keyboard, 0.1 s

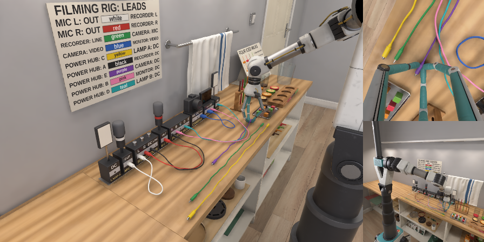R 352 587 1136, 1 100 0, -85 1 52, 4, tips 0 -17 198, 4 2 199, -4 2 199. Base. Camera 600, 0 46 89, 100 0 0

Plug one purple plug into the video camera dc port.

> r10 z10
